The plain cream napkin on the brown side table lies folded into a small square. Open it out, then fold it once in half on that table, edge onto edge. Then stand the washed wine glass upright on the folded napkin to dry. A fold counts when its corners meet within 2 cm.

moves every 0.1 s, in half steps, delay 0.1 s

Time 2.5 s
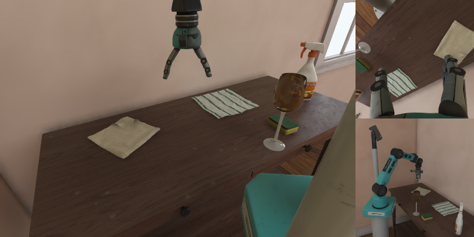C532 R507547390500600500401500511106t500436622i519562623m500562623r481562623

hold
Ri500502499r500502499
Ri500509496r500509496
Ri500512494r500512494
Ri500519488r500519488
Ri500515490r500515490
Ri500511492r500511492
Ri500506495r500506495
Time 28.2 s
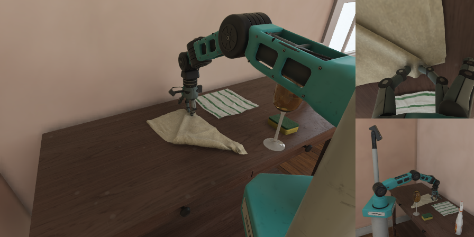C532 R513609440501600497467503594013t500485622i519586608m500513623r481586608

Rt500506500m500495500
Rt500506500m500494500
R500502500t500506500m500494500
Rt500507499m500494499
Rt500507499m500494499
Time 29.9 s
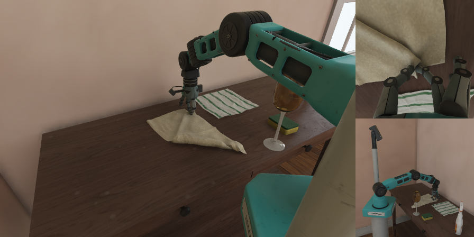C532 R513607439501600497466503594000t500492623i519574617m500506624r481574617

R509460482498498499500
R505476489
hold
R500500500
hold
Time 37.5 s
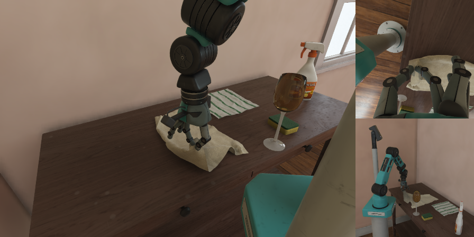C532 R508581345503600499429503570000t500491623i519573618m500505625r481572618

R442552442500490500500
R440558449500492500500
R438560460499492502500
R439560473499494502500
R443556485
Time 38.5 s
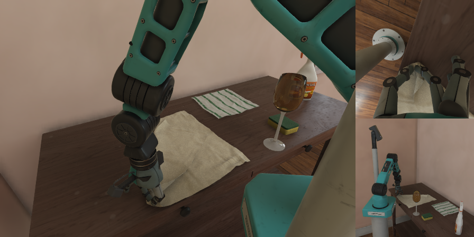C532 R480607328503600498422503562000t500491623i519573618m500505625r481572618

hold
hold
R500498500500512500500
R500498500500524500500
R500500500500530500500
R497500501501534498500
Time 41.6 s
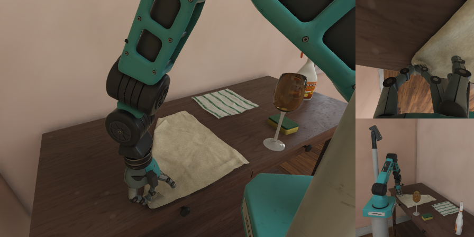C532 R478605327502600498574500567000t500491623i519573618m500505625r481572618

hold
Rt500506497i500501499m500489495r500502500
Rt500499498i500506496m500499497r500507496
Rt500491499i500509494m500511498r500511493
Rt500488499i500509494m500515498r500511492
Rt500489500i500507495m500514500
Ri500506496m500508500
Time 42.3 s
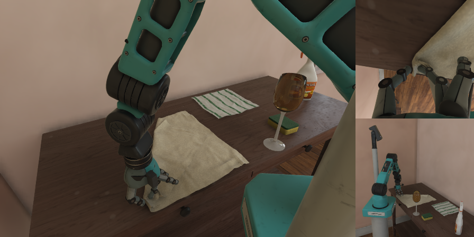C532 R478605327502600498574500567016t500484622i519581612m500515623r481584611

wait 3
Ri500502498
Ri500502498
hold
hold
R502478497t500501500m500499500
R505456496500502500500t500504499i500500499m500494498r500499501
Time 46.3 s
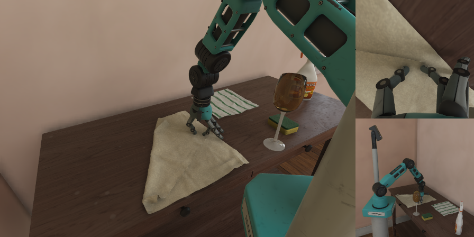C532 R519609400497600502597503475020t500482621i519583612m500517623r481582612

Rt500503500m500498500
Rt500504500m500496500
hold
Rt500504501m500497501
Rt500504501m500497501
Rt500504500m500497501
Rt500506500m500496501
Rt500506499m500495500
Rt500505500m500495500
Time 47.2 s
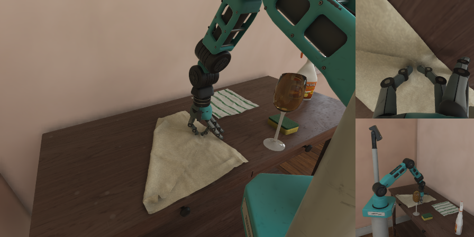C532 R519609400497600502597503475006t500490622i519583612m500510623r481582612

Rt500505500m500495500
Rt500505500m500496500
Rt500505500m500495500
Rt500506500m500495500
Rm500494499
R500502500t500505497i500503497m500493497r500503497
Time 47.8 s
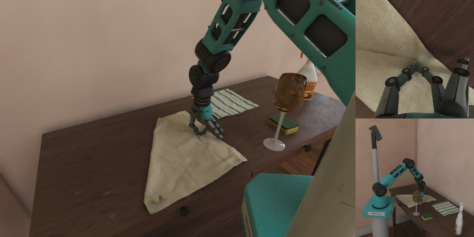C532 R519608400497600502597503475000t500495623i519583612m500506624r481582612

Rt500508496i500501500m500489495r500501499
R501502498i500499501r500499501
Ri500498502r500499501
Ri500497502r500499501
Ri500497502r500499501
Ri500497502
Rt500505497i500499501m500492496
R500502500t500496499i500503498m500501498r500503498
Rt500487499i500506495m500511499r500506495
Rt500484500i500506495m500514500
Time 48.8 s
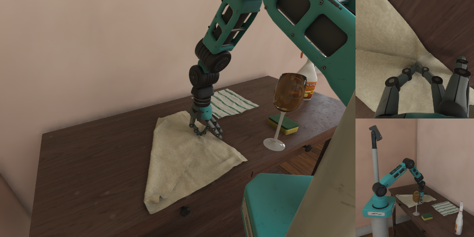C532 R519609400497600502597503475000t500495622i519580614m500506624r481580614

Rt500485499i500503497m500513500r500503497
Rt500491500i500503497m500510500r500503497
Rt500496500i500503497m500508501r500502498
Ri500502498
R499500502i500502498
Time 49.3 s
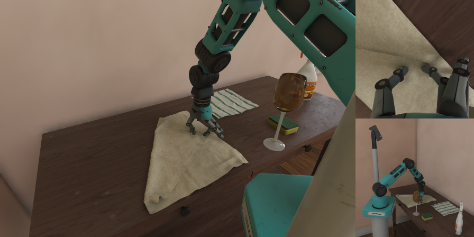C532 R519609400497600502597503475026t500479622i519582612m500520623r481585609

R496502502498498499500
R497502501497498498500i500505496
R497502501
Rm500501500
Rm500499500
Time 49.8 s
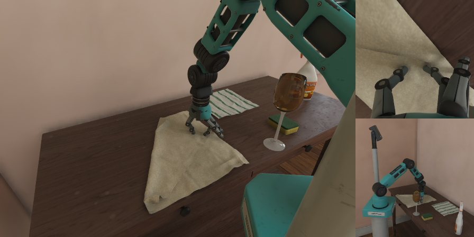C532 R518609400498600500597502476029t500479622i519584611m500523623r481586609

hold
Rt500504500m500497500
R500502500500502500500t500505500m500495500
R500504500t500505500
Rt500505500m500495500
Rt500505500m500496500
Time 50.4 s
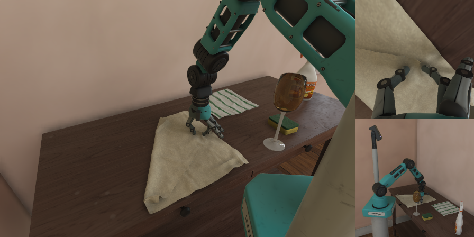C532 R518609400499600500597501475022t500483622i519586609m500519623r481586609

Rt500505500m500496501
Rt500505500m500496501
Rt500505500m500496500
Rt500505500m500495500
Rt500506500m500495500
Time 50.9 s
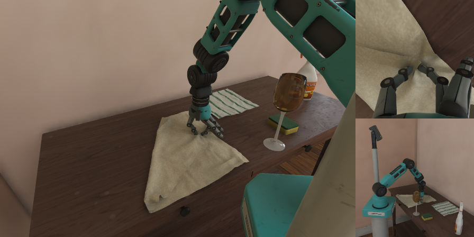C532 R518609400498600500597502475010t500489622i519586609m500514623r481586609

Rt500505500m500495500
Rt500505500m500495500
Rt500506500m500495500
Rt500506500m500495500
Rt500501500m500496500
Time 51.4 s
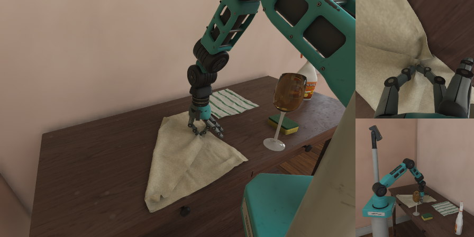C532 R518609400498600500597502475000t500494623i519586609m500509624r481586609

Rt500506497i500499500m500492497r500499501
Rt500508496i500497502m500490495r500495504
R498496499i500496503m500490496
R491484487499498497500i500497502r500495504
R485474479i500499501r500495504
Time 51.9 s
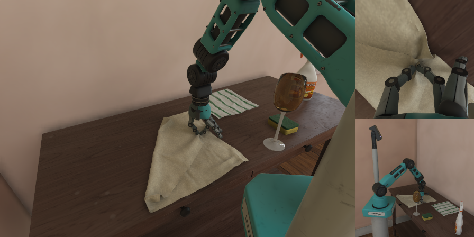C532 R518608399499600500597501475000t500494623i519579614m500509624r481582612

R480466475499498497500r500495504
R482466476r500494504
R490480486i500501499
hold
Rr500498501
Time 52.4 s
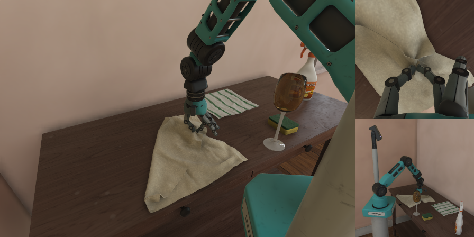C532 R514601394500600500597500476000t500494623i519578615m500509624r481575617

Ri500498501r500498501
R500500500i500497502
R502502501i500497502
R508510510i500497502
R514518519
R516522520501500503500
R516524520
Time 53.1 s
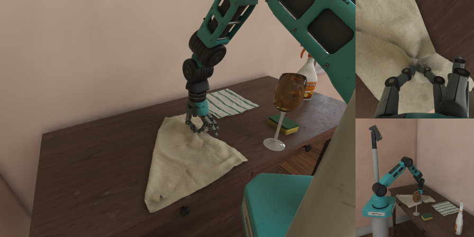C532 R516604397500600500597500476000t500494623i519575617m500509624r481573618

R515520517
R511514512500502500500i500499500
hold
R501502503i500499500
hold
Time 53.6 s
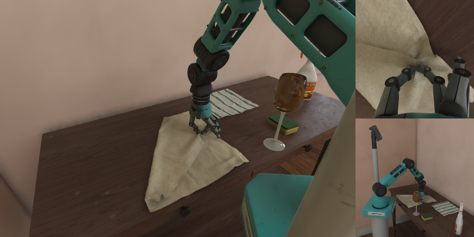C532 R519607400499600500597501475000t500494623i519573618m500509624r481573618

hold
Rt500507497
Rt500502498i500504498m500495497r500504498
Rt500493499i500508495m500502499r500509494
Rt500488499i500510493m500507499r500512491
Rt500487499i500509493m500509500
Rt500492500i500507495m500506501
Rm500503500
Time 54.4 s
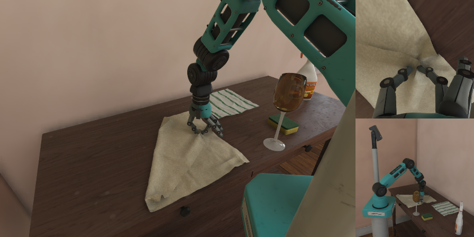C532 R519608400499600500597501475013t500486622i519582612m500514623r481583611

hold
hold
hold
R502500504t500502500m500498500
R505500508t500505500m500496500
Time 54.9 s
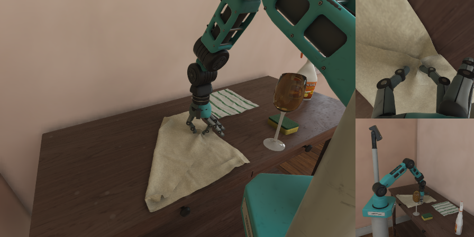C532 R519608400499600500597501475020t500482622i519586609m500517623r481586609

Rt500505500m500496500
Rt500505500m500496500
Rt500505500m500496500
Rt500505500m500496500
Rt500505500m500495500
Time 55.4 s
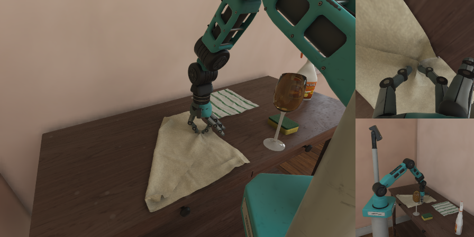C532 R519608401499600500597501475009t500488622i519586609m500512623r481586609

Rt500505500m500495500
Rt500505500m500495500
Rt500505500m500495500
Rt500505500m500495500
Rt500506500m500494500
Rm500493499
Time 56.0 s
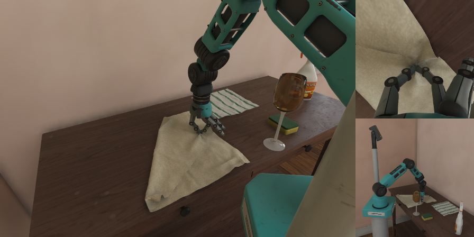C532 R519608401499600500597501475000t500495623i519586609m500506624r481586609

Rt500505498m500492497
Rt500508496i500497503m500487494r500497503
Ri500496503r500496503
Rt500503498i500498502m500493496r500497502
Rt500493499i500501499m500502498r500501499
Rt500487499i500503497m500509498r500504497
Rt500488499
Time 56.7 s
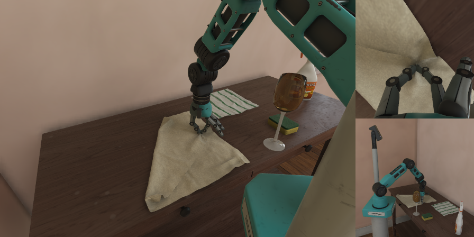C532 R519608401499600500597501475000t500495623i519584610m500507625r481583611

Ri500503497
Ri500502498m500504500
Ri500502498
hold
Ri500502498
Ri500502498
R502504501i500502498
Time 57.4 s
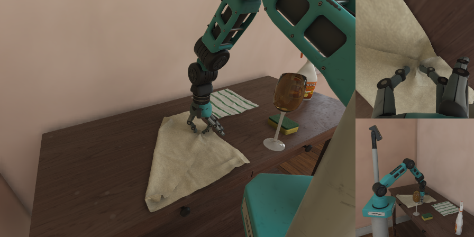C532 R519608401499600500597501475018t500483622i519582612m500516623r481586609

R503506502i500502498
R501504503
hold
Ri500504497
hold
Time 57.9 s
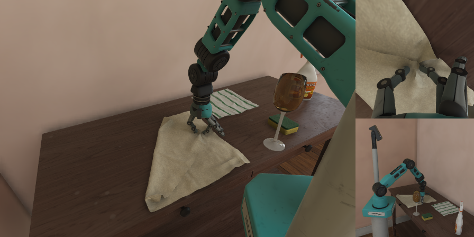C532 R519608402499600500597501475018t500483622i519580614m500516623r481586609

Rt500502500i500506495m500498500
R501502498t500505500m500495500
R500502496m500495500
Rt500505500m500495500
Rt500505500m500495500
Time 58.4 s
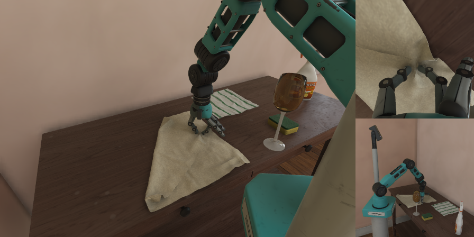C532 R519609401499600500597501475010t500487622i519586609m500512623r481586609

Rt500505500m500495500
Rt500505500m500494500
Rt500505500m500494500
Rt500505500m500494500
Rt500506500m500493499
Rt500507499m500497498
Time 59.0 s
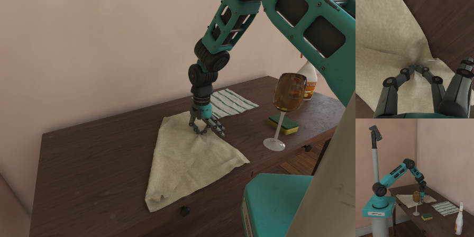C532 R519608401499600500597501475000t500492622i519586609m500506624r481586609

Rt500505498m500492497
Rt500508496i500498502m500487494r500497503
Ri500496504r500495504
R498500499i500495504r500495504
R496488495i500495504r500495504
R494476491i500496503r500495504
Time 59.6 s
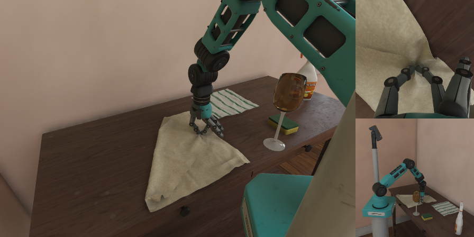C532 R519608401499600500597501475000t500493623i519581613m500507625r481581613

R491470487i500496503r500495504
R493470486r500497502
R495480492i500497502r500500499
Rr500501499
Rr500498501
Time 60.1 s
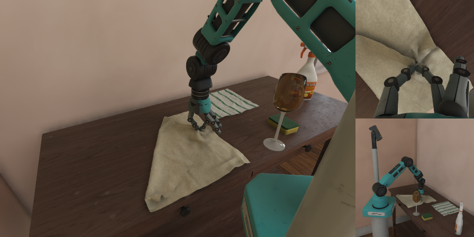C532 R518602398499600500597501475000t500493623i519577616m500507625r481577616

Ri500498501r500496503
hold
Ri500498501
R498498499500498500500i500498501r500499500
R484492488502496501500r500501499
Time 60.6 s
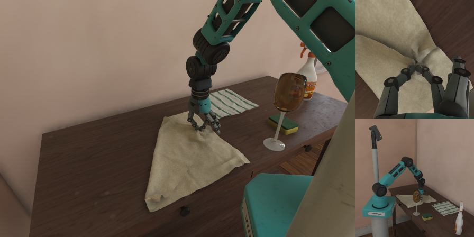C532 R518602398499600500597501476000t500493623i519574618m500507625r481573618

R470484473505492503500r500500499
R453476465506488506500
R439472461506484506500r500499500
R426470467508484505500
R416472475508484505500
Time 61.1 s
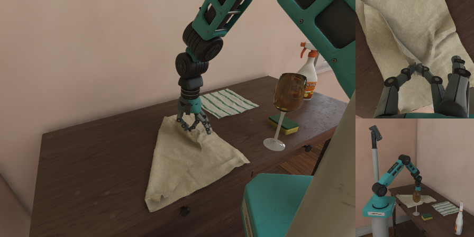C532 R505596390495600505599506486000t500493623i519573618m500507625r481573618

R410476480507484507500
R409482487507484507500
R407486493508484505500
R405490496507486504500
R406498502506486506500
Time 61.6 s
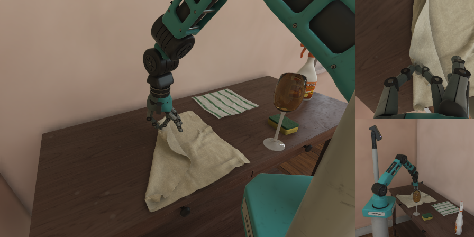C532 R480590386489599511599511502000t500493623i519573618m500507625r481572618

R407504507507486507500
R407508512508486505500
R408512514508484505500
R412518519507484507500
R413524525507484507500
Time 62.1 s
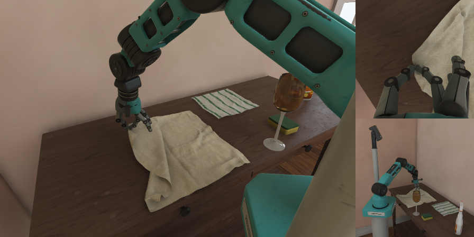C532 R454592389482597516597516517000t500493623i519573618m500507625r481572618

R418532531507484507500
R425536535508486505500
R438538541507488504500
R450534544504492505500
R467526543502496504500
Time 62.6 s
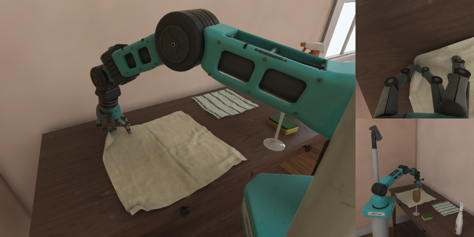C532 R434602399475595518593518531000t500493623i519573618m500507625r481572618

R480518535
R491508521
R497502508502500501500
hold
hold
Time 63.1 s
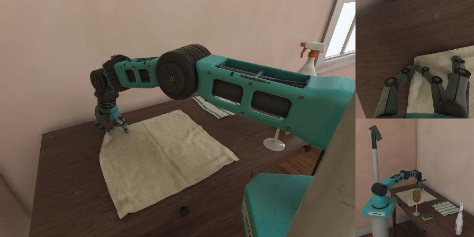C532 R430605405474595519593519532000t500493623i519573618m500507625r481572618

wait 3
Rt500507497
Rt500502498i500503498m500494497r500503499
Rt500492499i500509494m500506498r500507496
Rt500485499i500512491m500514498r500512492
Rt500485499i500510492m500515499r500511492
Rm500511500
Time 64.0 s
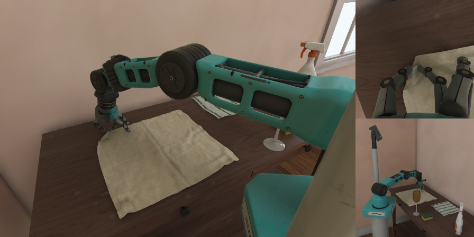C532 R430605405474595519593519532014t500485622i519582612m500514623r481582612

Rt500495500
hold
Rt500499500
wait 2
R497478493t500502500m500498500
R498456484500498500500t500505499i500499501m500493498r500498502
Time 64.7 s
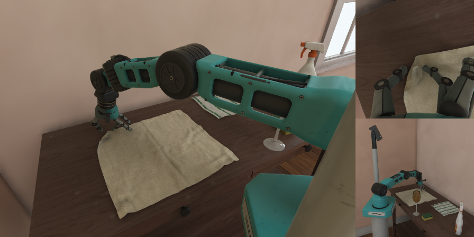C532 R430604405474595519593519532029t500478622i519586608m500521623r481586609

R502444471500490496500t500501500i500501500m500498500r500499500
R509446456500482493500m500501500r500500499
R514462445501474491500m500503501
R521482442502468489500r500502498
R523494441500466488500r500502498
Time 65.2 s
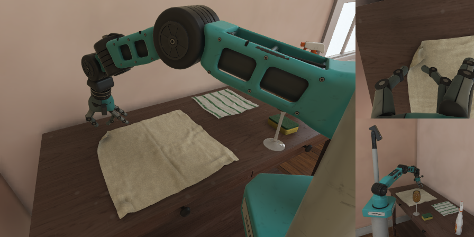C532 R432592394476596516587514547026t500479622i519587608m500520623r481583611

R524496440500466488500r500502498
R523496439500464488500
R523496441500466488500r500502498
R523496441502466489500r500502498
R523496441502466489500r500502498
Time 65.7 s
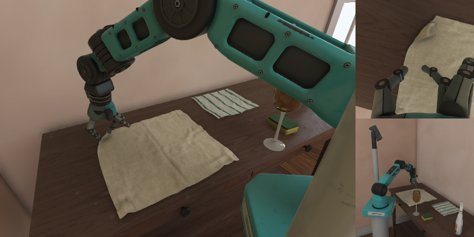C532 R439591377482598510568505573026t500479622i519587608m500520623r481581613

R523500441500466488500
R523502441500464488500
R524506444501464491500r500504497
R524510444500466493500
R524514444498466492500
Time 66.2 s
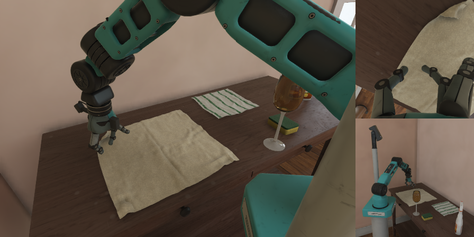C532 R446592361488599506539499592026t500479622i519587608m500520623r481581613

R524516444500464493500r500503497
R525518447499464494500r500503497
R523516446499464494500r500503497
R524516444500464493500
R524518444498464492500
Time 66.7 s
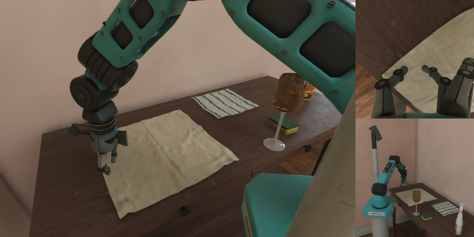C532 R452596346493600502506498600026t500479622i519587608m500520623r481583611

R525518447497466493500
R525516447499466494500
R522516450499468494500
R518514457499472494500
R514510466499478497500
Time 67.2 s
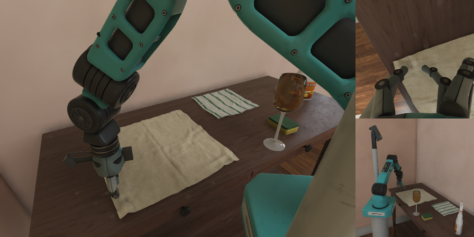C532 R459601331499600500473500596026t500479622i519587608m500520623r481583611

R511506476499484497500
R506504487
hold
R500500500500500500500
hold
R500502500
R502512501
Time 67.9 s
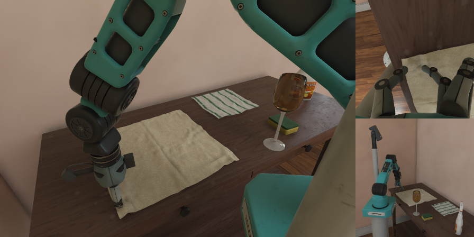C532 R461602327500600499464501593026t500479622i519587608m500520623r481583611

R503522502
R503524502
R503524502
R503522502
R502518501
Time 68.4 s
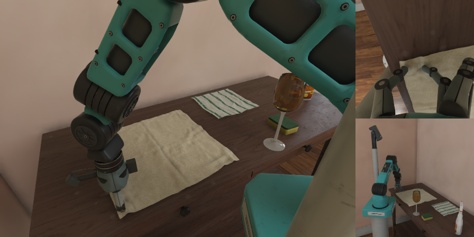C532 R462607327500600499464501593026t500479622i519587608m500520623r481583611

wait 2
Rt500499500
hold
Rt500501500m500499500
Rt500504500m500496500
R500504500
Rt500504500m500496500
Rt500504500m500496500
